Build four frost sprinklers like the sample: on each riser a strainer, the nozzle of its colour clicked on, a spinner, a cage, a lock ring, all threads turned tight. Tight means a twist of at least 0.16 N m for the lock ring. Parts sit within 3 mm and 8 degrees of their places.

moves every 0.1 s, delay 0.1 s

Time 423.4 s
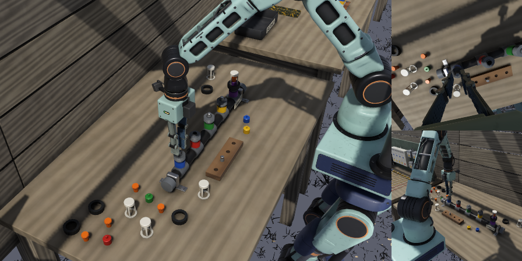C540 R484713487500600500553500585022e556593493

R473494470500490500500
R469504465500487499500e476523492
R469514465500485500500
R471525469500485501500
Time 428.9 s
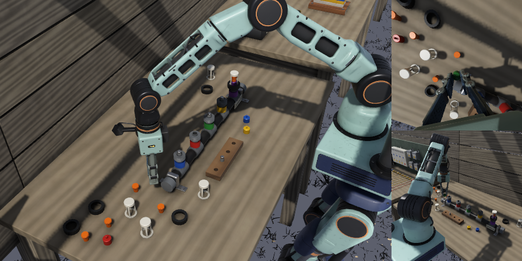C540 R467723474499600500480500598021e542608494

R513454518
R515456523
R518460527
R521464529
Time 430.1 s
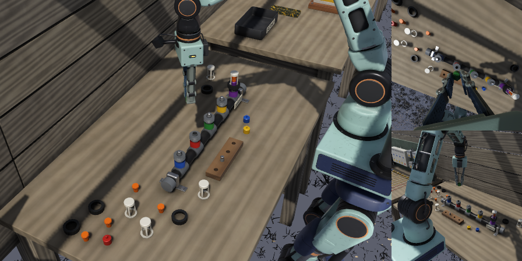C540 R497686516500600499480501598021e578581507

R524525536
R521534531
R515540522
R509540513
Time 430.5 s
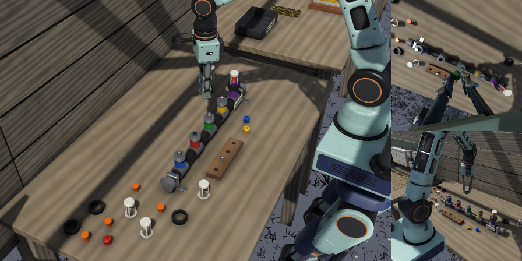C540 R507698530500600499480501598021e578582512

R504531506
R502522503
R500511501
R500505500
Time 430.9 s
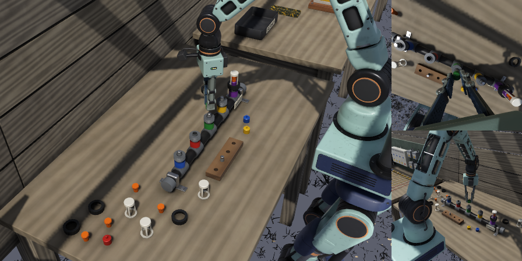C540 R509711533501600499480501598021e574585515

hold
hold
hold
R500503499
R499505499
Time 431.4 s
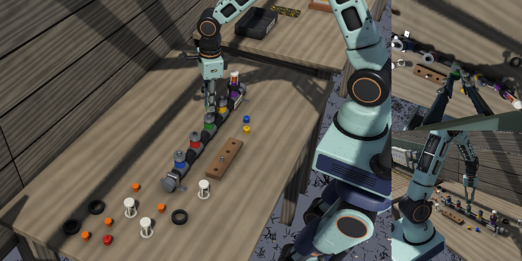C540 R509711533500600500480500598021e574585515

R500507500
R500508500
R500509500
R499508500
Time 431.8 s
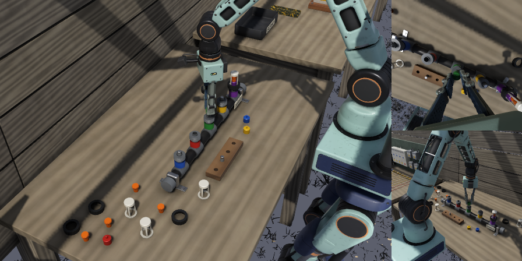C540 R509715532500600500480500598021e572586516

R500507500
R500506500
R500507500
R500508500
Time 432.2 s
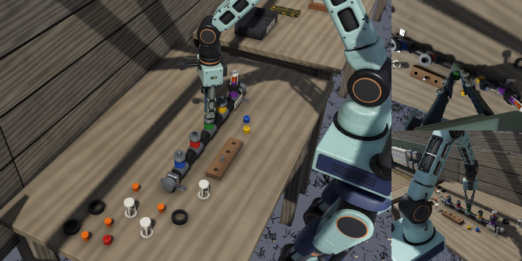C540 R509717532500600500480500598021e571587516

R501513500
R501516500
R501516499
R501516499500500499500
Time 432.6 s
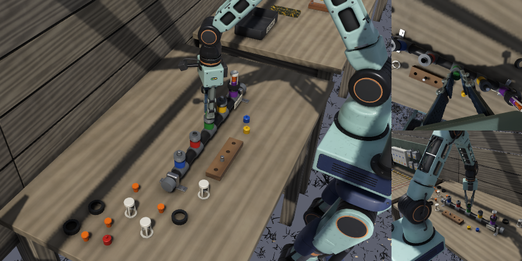C540 R509718533499600500480500598022e570588517

hold
hold
R500510500
R500506500
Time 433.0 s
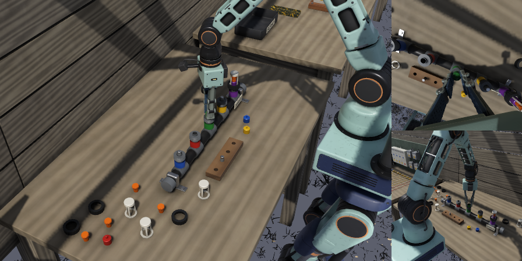C540 R509718533499600500480499598021e570588516

R500502500
R500499500
R500498500
hold
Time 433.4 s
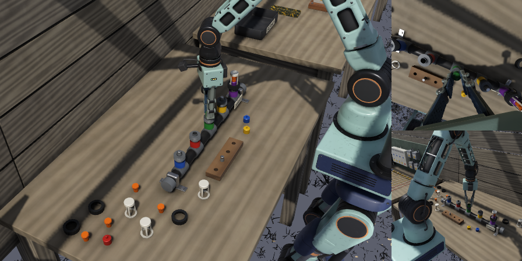C540 R509718533500600500480500598021e571587516

hold
R500500500500500500500
hold
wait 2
R500500500500500500512
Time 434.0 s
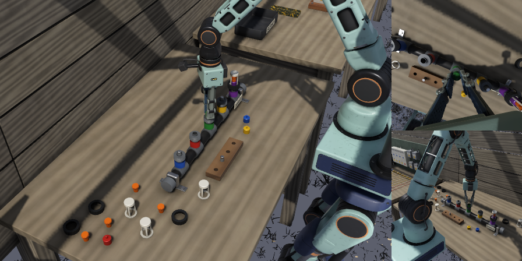C540 R509718533500600500480500598021e571587516

hold
hold
hold
R500496500
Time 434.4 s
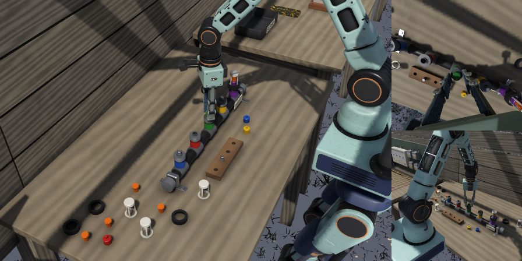C540 R509718533500600500480500598034e571587516

R501486500
R505479500500500499504
R515481502
R527491506
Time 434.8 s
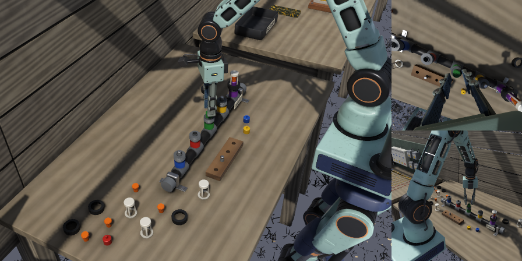C540 R511712533500600500480500598038e576584514

R539504509
R546515510
R547524510
R542530509
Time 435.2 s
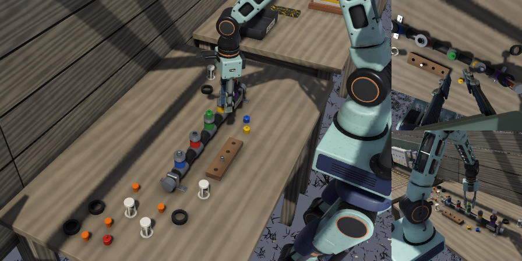C540 R528715536500600500480500598038e584580514

R534535507
R524534505
R513527503
R505519501
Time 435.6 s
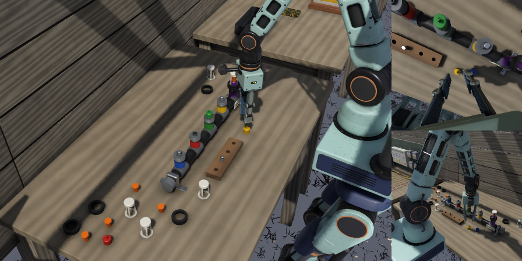C540 R541729538500600500480500598038e581584520

R501510500
R500504500
hold
hold
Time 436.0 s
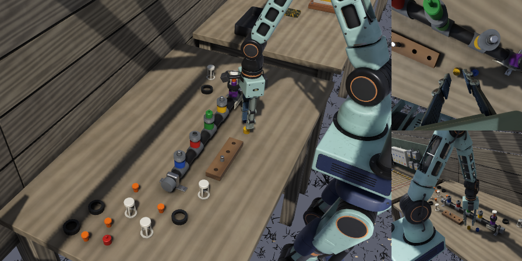C540 R542733539501600500480500598038e579585521

R499504500
R499509499
R499513499
R500514500
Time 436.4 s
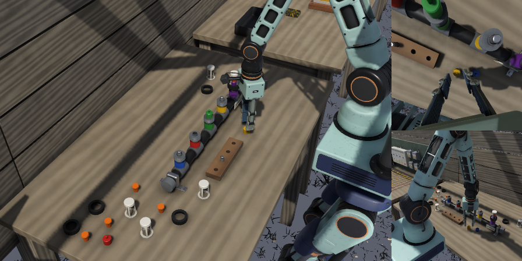C540 R542736538501600500480500598038e576587522

R500512500
R500508500
R500505500
hold
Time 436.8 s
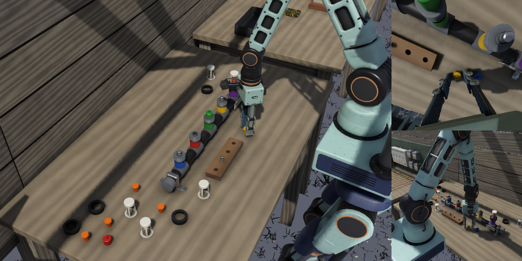C540 R542740538501600500480500598038e573590524

R500501500
R501500500500500501463
hold
R500500500
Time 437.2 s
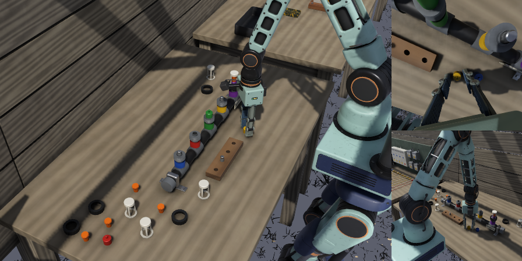C540 R542741538500600500480500598034e573589524

hold
hold
hold
hold
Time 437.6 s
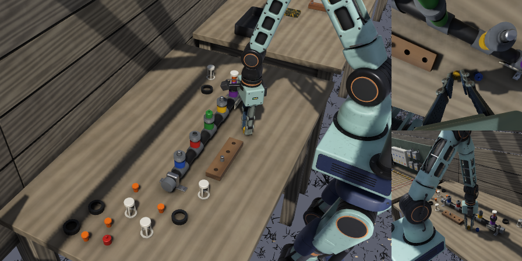C540 R542741538500600500480500598022e573589524

hold
R500491501
R499481501
R498468502
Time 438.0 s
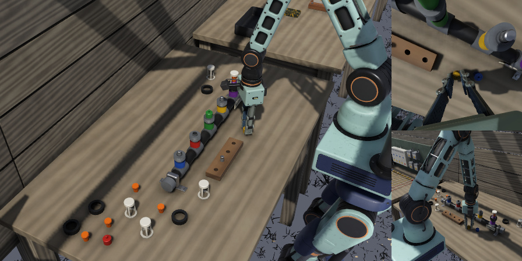C540 R542738539500600500480500598021e576587523

R494459504
R489455508
R484457512
R477462517
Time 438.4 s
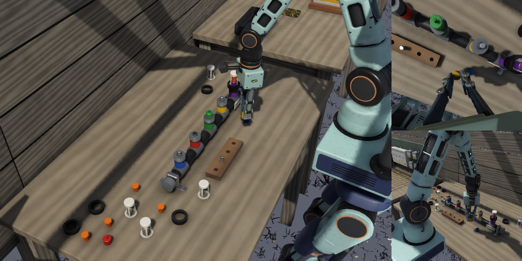C540 R538720541499600501480499598021e587580516

R471470520
R469482523
R470492523
R477501517
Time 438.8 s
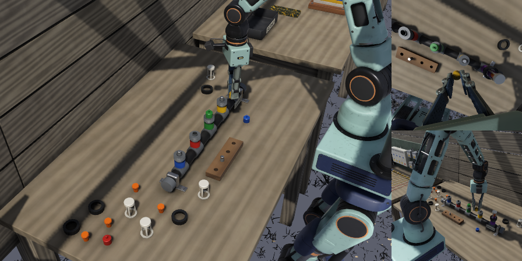C540 R526709550500600500480500598021e584582519

R486506510
R494507504
R498504501
R500502500
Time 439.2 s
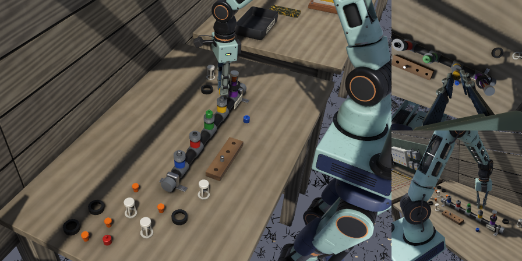C540 R521711554500600500480500598021e580585522

hold
hold
R500502500
R500505500
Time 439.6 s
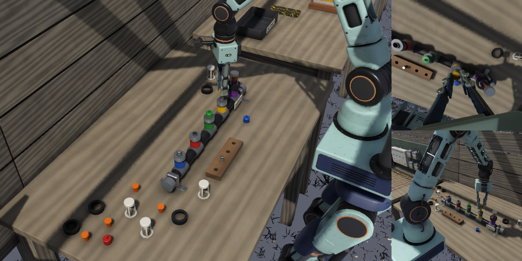C540 R521712554500600500480500598021e580585522

R500507500
R500508500
R500509500
R500508501
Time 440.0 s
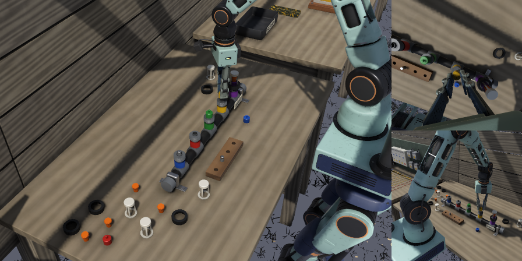C540 R521715554500600500480500598021e579586524

R500506501
R501505500
R501507499
R500509500
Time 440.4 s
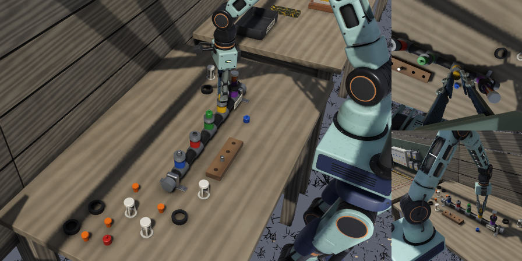C540 R521717554500600500480500598021e578587524

R501513500
R501516500
R501517499
hold
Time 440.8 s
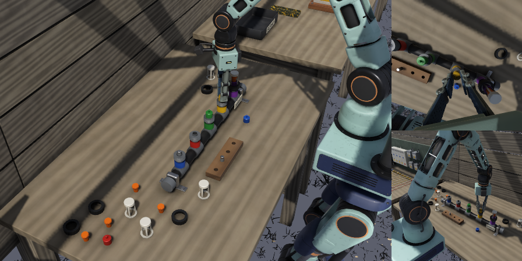C540 R521718554499600501480499598022e577587525

hold
hold
R500510500
R500506500
R500502500
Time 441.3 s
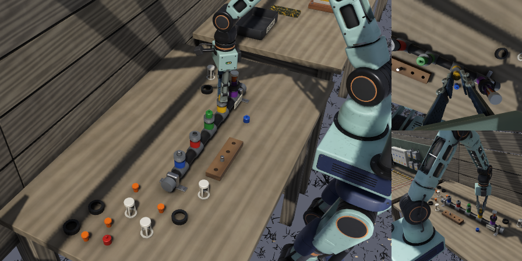C540 R521718554499600500480500598021e577587525

R500499500500500499500
R500498500
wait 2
R500500500500500500500
hold
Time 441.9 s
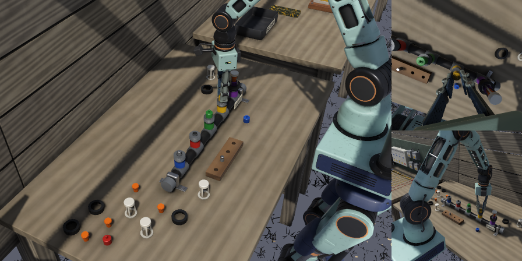C540 R521718554500600500480500598021e578587525

hold
hold
R500500500500500500512
hold
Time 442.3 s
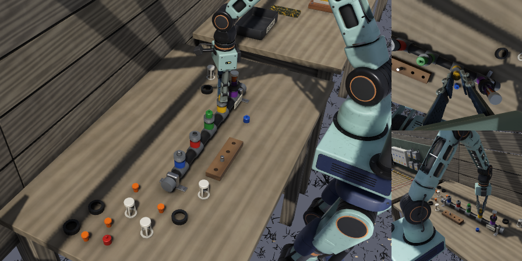C540 R521718554500600500480500598022e578587525

hold
hold
R500496500
R500487500500500499500
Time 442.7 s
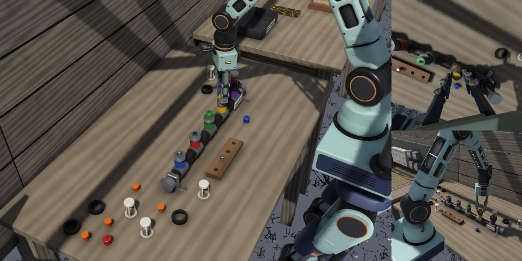C540 R521717554500600500480500598034e578587524

R503480500
R510479499
R520486499500500500504
R532499499
